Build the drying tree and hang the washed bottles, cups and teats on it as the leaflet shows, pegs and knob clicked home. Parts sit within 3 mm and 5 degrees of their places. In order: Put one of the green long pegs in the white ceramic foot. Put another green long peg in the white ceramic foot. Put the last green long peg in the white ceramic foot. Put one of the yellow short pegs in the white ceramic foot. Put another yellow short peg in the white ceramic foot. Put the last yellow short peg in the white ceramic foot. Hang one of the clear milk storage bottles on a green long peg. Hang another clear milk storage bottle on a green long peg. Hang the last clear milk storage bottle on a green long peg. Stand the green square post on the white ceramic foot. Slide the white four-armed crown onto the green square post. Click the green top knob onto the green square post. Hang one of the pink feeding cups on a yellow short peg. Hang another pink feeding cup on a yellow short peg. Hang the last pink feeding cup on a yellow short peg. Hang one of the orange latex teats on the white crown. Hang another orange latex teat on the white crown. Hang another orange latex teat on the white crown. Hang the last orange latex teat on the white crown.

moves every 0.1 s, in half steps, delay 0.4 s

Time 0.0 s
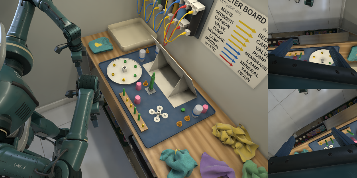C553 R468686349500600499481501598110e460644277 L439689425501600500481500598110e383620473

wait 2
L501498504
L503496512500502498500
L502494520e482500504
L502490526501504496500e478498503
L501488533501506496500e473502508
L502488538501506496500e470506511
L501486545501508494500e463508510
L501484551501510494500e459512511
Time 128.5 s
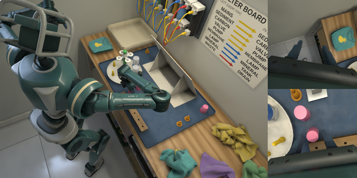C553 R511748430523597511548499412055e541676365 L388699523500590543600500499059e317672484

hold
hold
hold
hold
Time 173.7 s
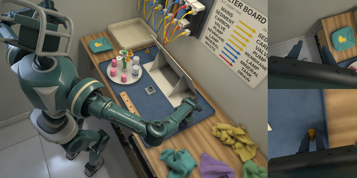C553 R584755376499600499548500412018e533679326 L388699523500590543600500499059e317672483

R434436535498488500500
R424448539500486502500
R420454546500486502500
R422458554500488502500
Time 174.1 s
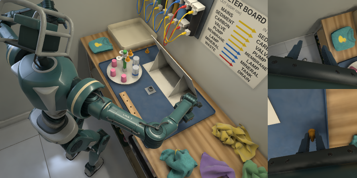C553 R580745378499600500551500414018e532677323 L388699523500590543600500499059e317672483

R428460563500488502500
R436462571500486502500
R443460578500486500500
R450460582498486500500e529492567 Le500500498
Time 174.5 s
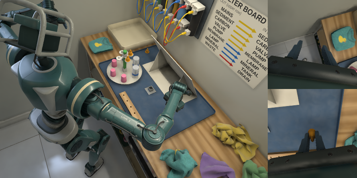C553 R562732388499600500561500420018e530676321 L388699523500590543600500499059e317672483

R457460585498486502500
R462460588500488502500
R465464585500488500500
R473466582502488500500
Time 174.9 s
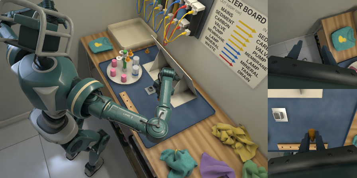C553 R551724402500600499567500426018e534676328 L388699523500590543600500499059e317672483

R479474566500492500500
R485480546500494500500
R493490524
hold
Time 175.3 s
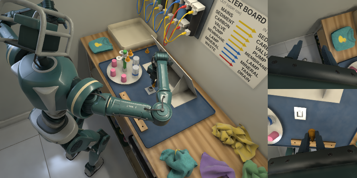C553 R543716421499600498574499433018e540674346 L388699523500590543600500499059e317671483

hold
hold
B500500501
B500500509
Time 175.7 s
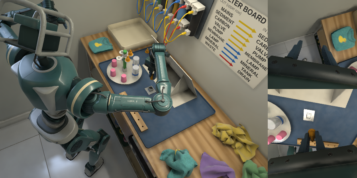C553 R540712429499600498577499436018e541672357 L388699523500590543600500499059e317671483

B500500525
B500500543
B500500556
B500500563
B500500564
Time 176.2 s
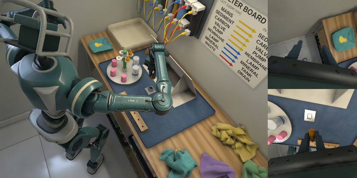C553 R540713431499600499578500437018e541672358 L385699522499590543600500501059e316671483

B500500561
B500500552
B500500537
B500500519
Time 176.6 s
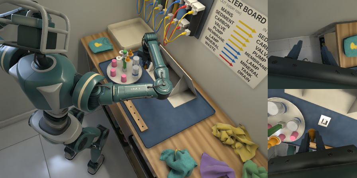C553 R529713453500600499587500451018e543672378 L362699516492590542598500518059e302671467

hold
hold
hold
hold
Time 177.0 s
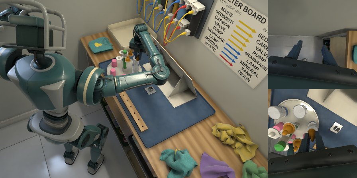C553 R518713469500600498593499464018e543672400 L344699508487590540595500531059e290671449

R500496500
R497480503500498500500
R491462506500496500500
R475446516500494500500
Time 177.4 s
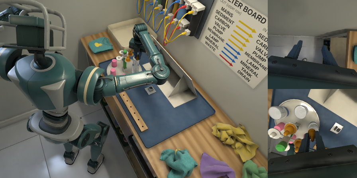C553 R519713469500600499593500464018e542672401 L344699508486590540595500532059e290671448

R457436528500492500500
R439438538500490500500e473456555
R430452544500490500500e466446559
R424472547500492500500e461452557
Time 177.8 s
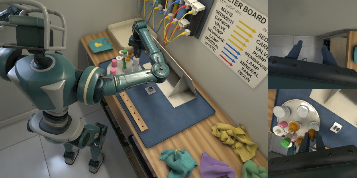C553 R516705471500600499594500467018e541670404 L344699508486590540595500532059e290671448

R426498547500492500500e461474557
R442534537500490500500
R466564522500490500500
R484564510
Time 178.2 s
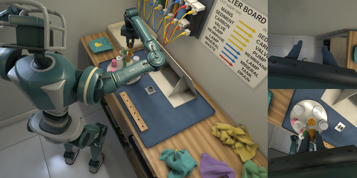C553 R504695479500600499596500473018e536662413 L344699508486590540595500532059e290672448

R495546503502496502500
R498524500
hold
hold
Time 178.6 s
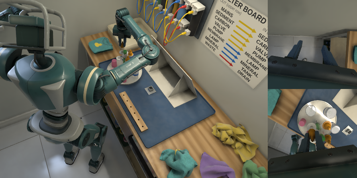C553 R493705486500600498598499479018e530663423 L344699508486590540595500532059e290671448

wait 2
R502512500
R502526498
R502528498
R502522500
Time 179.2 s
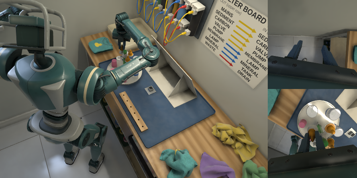C553 R493708486500600499598500480018e531664423 L344699508486590540595500532059e290671448

R500514500
R500510500
R500506500
R500502500500500498505
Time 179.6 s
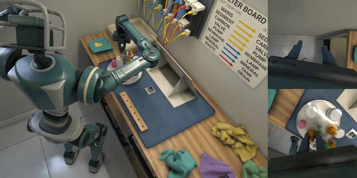C553 R493712485500600499598500480018e532666422 L344699508486590540595500532059e290671448

hold
hold
hold
hold
